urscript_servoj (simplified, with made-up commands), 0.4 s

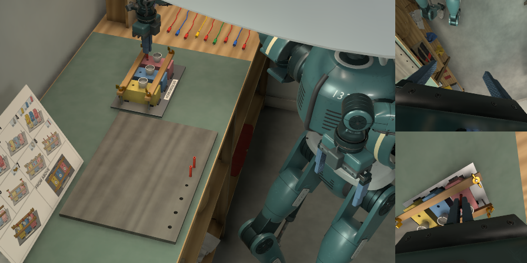R joints 67 104 -78 68 -81 82 29, 232 -724 107, 0 0 -100, -90 -43 0, 6. L joints -10 129 39 116 -45 92 -136, 323 263 345, 0 0 -100, 0 100 0, 110. Torso joints 403. Base. Camera 1153 849 1336, -44 -60 -66, -82 57 4
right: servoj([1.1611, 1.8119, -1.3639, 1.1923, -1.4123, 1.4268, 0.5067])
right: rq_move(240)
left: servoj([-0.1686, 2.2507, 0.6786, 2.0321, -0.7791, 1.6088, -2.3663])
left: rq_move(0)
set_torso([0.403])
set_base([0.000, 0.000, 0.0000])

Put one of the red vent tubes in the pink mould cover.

right: servoj([1.1559, 1.8114, -1.3789, 1.1939, -1.4035, 1.4083, 0.5057])
right: rq_move(246)
set_base([0.000, 0.000, -0.0003])
